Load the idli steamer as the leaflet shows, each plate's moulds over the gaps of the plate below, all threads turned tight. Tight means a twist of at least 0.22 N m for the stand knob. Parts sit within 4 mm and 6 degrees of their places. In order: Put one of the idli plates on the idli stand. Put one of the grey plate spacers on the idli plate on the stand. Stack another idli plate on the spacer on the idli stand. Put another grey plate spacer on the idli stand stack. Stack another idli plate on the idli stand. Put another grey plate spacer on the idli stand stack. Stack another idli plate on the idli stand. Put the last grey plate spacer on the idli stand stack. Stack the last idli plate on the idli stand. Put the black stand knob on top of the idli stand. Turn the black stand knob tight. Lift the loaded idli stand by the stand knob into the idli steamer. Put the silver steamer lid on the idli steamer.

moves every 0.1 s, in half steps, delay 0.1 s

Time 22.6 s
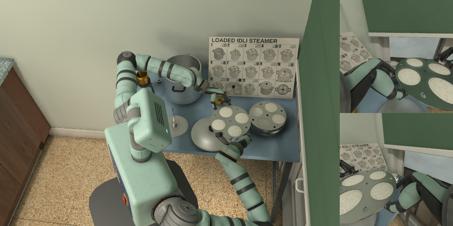C552 R536809453482571568596498527028t513511604i513568605m505537563e544803349 L524809492522570433405502470026t512488604i513434605m505463561e422767534

hold
Rt500499500
hold
Ri500500501
hold
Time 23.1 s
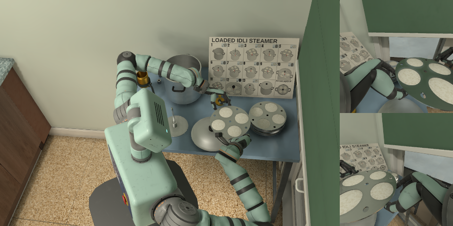C552 R535809452482571568596498527029t512511604i513568605m505537563e544803349 L524809491522570433404502470027t512488604i513434605m505463561e422767534

B498502506
Rt501500501i501499500 B494505518
B489509534
R490494501 B484513548
B480516559
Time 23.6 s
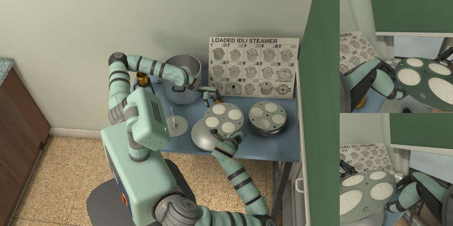C552 R525809462475570567593499536029t513511605i513568606m505537563e542803361 L510809500528571435408502461027t512488604i513434605m505463561e403767533

B477518565
Ri500499499 B476519568
B477518567
Rt501500499 B479516561
B483514550
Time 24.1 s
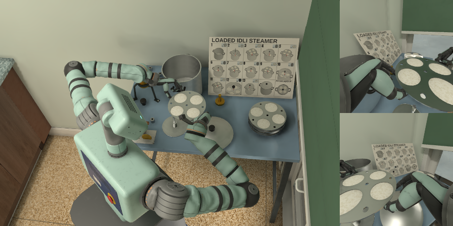C552 R489809485460571558582498558028t513511605i513567605m505537563e533803390 L465809518544570444420502440027t512488604i513434605m505463561e355767523

B488510538
B493506522
hold
Ri500500501
Rt500501500
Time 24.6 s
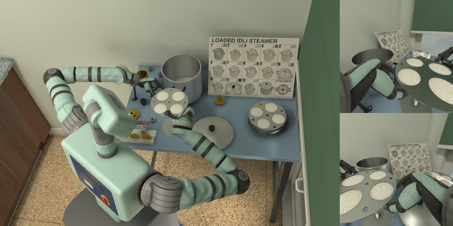C552 R479809489456571555577498564028t513511604i513567605m505537563e529803399 L453809521548570448425502434027t512488604i513434605m505463561e342767518

hold
hold
hold
hold
hold
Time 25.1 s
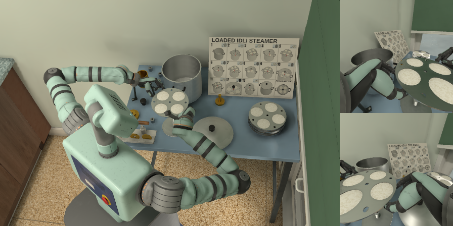C552 R479809489456571555577498564028t513511604i512568606m505537563e529803399 L452809520548570448425502434027t512488604i513434605m505463561e342767518

R504508498 L504508498
R504518498 L504518498
R502520496 L502520496
R502520496i501499499 L502520496
R502522498t501500501 L502520498
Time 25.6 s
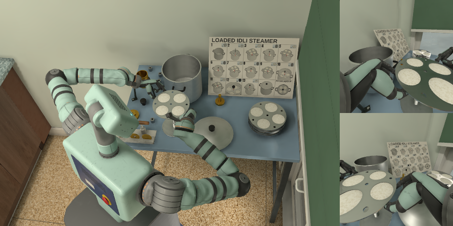C552 R480814489456571555577498564028t513511604i513567605m505537563e528806396 L453814521548570448425502434027t512488604i513434605m505463561e343770519

R504520498 L504520498
R502518498 L502518498
R500516498 L500516496
R498518496 L500518496
R500524496 L500524496
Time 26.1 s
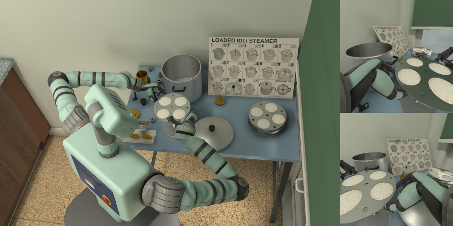C552 R480820489456571555577498564028t513511605i513567605m505537563e527809394 L454820521548570448425502434027t512488604i513434605m505463561e344775519

R500536498i500500501e495512488 L500536496
R500546498e493516486 L500546498
R500552496t500500499e489520485 L500550498
R500554498e489522485 L500554496
R500554498e487520487 L502554496
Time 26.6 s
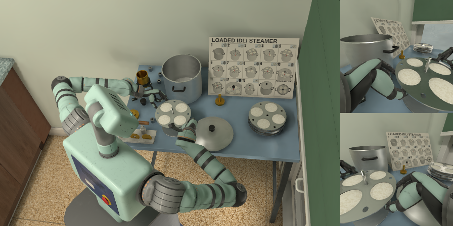C552 R480834490456571555577498564028t513511604i513568606m505537563e524814390 L454834521548570447425502434027t512488604i513434605m505463561e345783518

R500552496e487520487 L500554498
R500548496e487516489 L500546498
R500542496e490514493 L500540498
R500526498i500500499 L500526498
R500514498 L500514498
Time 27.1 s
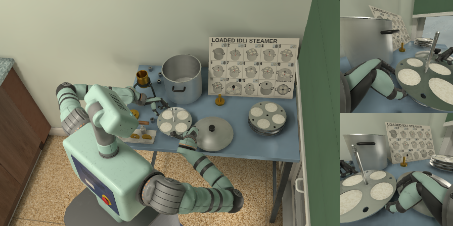C552 R480846489456571555577498564028t513511604i513567605m505537563e521819387 L454847521548570447425502434027t512488604i513434605m505463561e347791517

R502506496 L498506498
R504500492 L496500500
R505498490 L494496504
R505496490 L494494506t500501500i500499500m500500501
R507494490 L492494506
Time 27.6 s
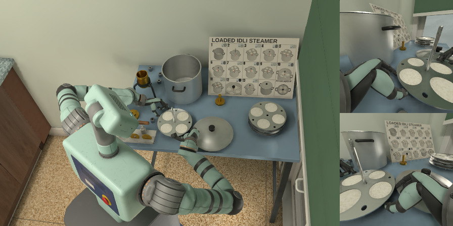C552 R481847488456571555577498564028t513511604i513567605m505537563e522819385 L453848522548570448425502434027t513488604i513434605m505463561e347792516

R507492490 L492494506m500500501
R506494492 L496494502
hold
L500496498
hold
